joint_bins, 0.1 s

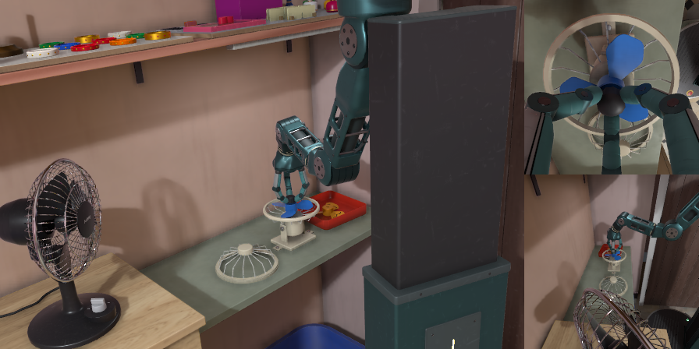R joints -2 23 80 -10 -64 -165, 578 -3 930, 0 0 -100, -98 21 0, 24, tips 0 -20 152, 16 9 152, -18 11 152. Torso joints 801. Base. Camera -799 524 1549, 89 -29 -34, -33 -94 -9

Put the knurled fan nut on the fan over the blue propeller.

125 129 126 114 124 150 15 128 128 128 128 128 128 127 128 128 128 128 128 128
